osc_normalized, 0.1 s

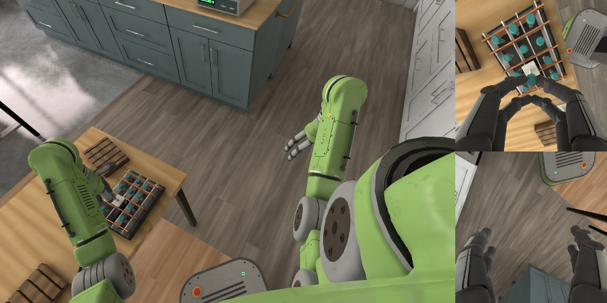R 384 -414 973, 0 0 -100, 19 98 0, 126, tips 18 -74 147, 18 74 147, -18 74 147, -18 -74 147. L 477 274 900, 0 0 -100, -96 -29 0, 12, tips 19 15 146, 18 -14 146, -18 -5 143, -18 7 144. Base. Camera 98 -23 1594, 51 -17 -84, -32 -95 0

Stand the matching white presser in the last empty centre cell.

[0.000, 0.000, 0.000, 0.000, 0.000, 0.000, -1.00, 0.000, 0.000, 0.000, 0.000, 0.000, 0.000, 0.000, 0.000, 0.000, 0.000, 0.000, 0.000, -0.001, -0.006, -0.011, -0.004, -0.012, -0.014, 0.99, 0.000, 0.000, 0.000, 0.000, -0.006, 0.000, 0.000, 0.000, 0.000, 0.000, 0.006, 0.000, 0.000, 0.000, 0.000]
